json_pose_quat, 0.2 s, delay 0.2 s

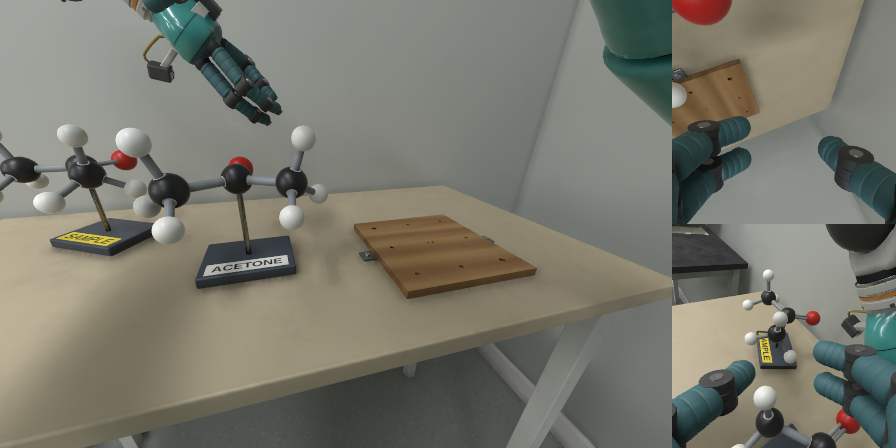R 424 170 1117, 46 80 -38, 88 -35 32, 37, tips 0 -27 145, 12 27 146, -12 27 146. L 615 122 1046, 42 -61 -68, 90 17 40, 44, tips 0 31 145, 12 -30 147, -12 -29 147. Base. Head 2 24. Camera 198 3 1031, 91 3 -40, 4 -100 0
{"right": {"position": [0.424, 0.170, 1.117], "rotation": [0.191, -0.635, -0.538, -0.521], "gripper": 0.037, "thumb": [0.000, -0.027, 0.145], "index": [0.012, 0.027, 0.146], "middle": [-0.012, 0.027, 0.146]}, "left": {"position": [0.615, 0.122, 1.046], "rotation": [0.395, 0.640, 0.655, -0.078], "gripper": 0.044, "thumb": [0.000, 0.031, 0.145], "index": [0.012, -0.030, 0.147], "middle": [-0.012, -0.029, 0.147]}, "base": [0.000, 0.000, 0.000], "head": [0.036, 0.416]}

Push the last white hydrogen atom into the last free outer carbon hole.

{"done": true}
